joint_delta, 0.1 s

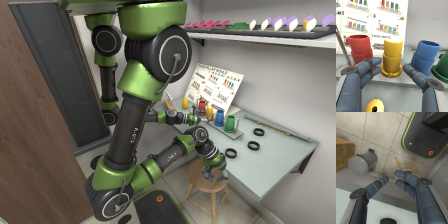R joints -8 -39 133 -41 -76 -104, 271 -271 860, 10 -3 -99, -46 89 -7, 13, tips 0 -16 146, 12 14 147, -12 14 147. L joints -24 -20 103 78 -14 17, 527 60 917, 98 5 -20, 4 -100 -1, 45, tips 0 32 145, 12 -31 147, -12 -30 147. Torso joints 665. Base. Camera -102 -568 1484, 42 74 -52, 84 -53 -8

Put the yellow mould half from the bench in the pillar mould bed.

R500500500500500500499t500500500i500500500m500500500 L475441558442505487479t500488500i500512500m500512500 B500500500
